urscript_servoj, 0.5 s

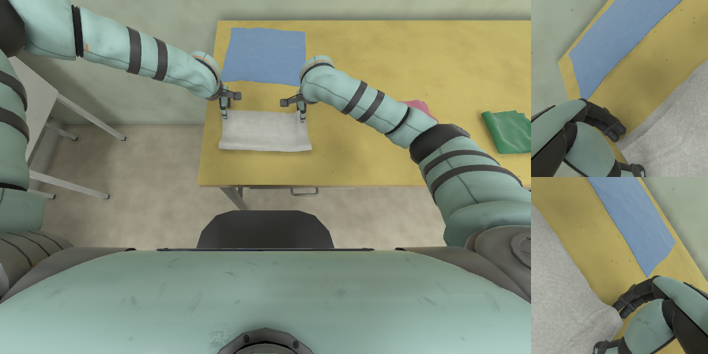R joints 56 37 -51 99 69 -108 91, 521 -122 826, -19 -10 -98, 98 2 -19, 41, tips 13 12 105, 18 66 105, 4 66 105. L joints 102 46 -117 98 76 -51 104, 535 133 825, -19 1 -98, -98 1 19, 41, tips 13 -13 104, 17 -66 105, 3 -66 105. Torso joints 230. Base. Head 0 63. Camera 126 0 1325, 32 0 -95, 0 -100 0
servoj([0.9727, 0.6449, -0.8966, 1.7315, 1.2077, -1.8772, 1.5958]) # right
rq_move(125) # right
set_thumb([0.013, 0.012, 0.105]) # right
set_index([0.018, 0.066, 0.105]) # right
set_middle([0.004, 0.066, 0.105]) # right
servoj([1.7798, 0.7963, -2.0367, 1.7043, 1.3206, -0.8906, 1.8178]) # left
rq_move(126) # left
set_thumb([0.013, -0.013, 0.104]) # left
set_index([0.017, -0.066, 0.105]) # left
set_middle([0.003, -0.066, 0.105]) # left
set_torso([0.230])
set_base([0.000, 0.000, 0.0000])
set_head([-0.0010, 1.1004])

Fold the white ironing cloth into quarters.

servoj([0.8251, 0.7004, -0.9194, 1.9148, 0.7333, -1.6657, 1.6900]) # right
rq_move(127) # right
set_thumb([0.013, 0.013, 0.105]) # right
set_index([0.017, 0.066, 0.106]) # right
servoj([1.6579, 0.8418, -1.9819, 1.8803, 0.7700, -1.1562, 2.3230]) # left
set_thumb([0.013, -0.012, 0.104]) # left
set_base([0.000, 0.000, 0.0001])
set_head([-0.0018, 1.0986])
